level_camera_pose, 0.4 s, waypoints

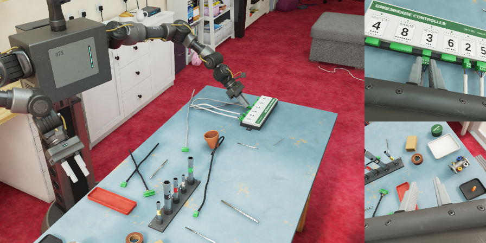R -346 765 927, 52 71 -48, -68 0 -74, 33. L 319 929 1683, 62 71 -34, -48 0 -88, 15. Base. Camera 966, -1 52 85, 100 2 0
R414691482552571452432500426033 L580732671562571466452500412015 B500500500

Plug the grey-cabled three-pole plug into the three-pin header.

L582732670562571466452500412000
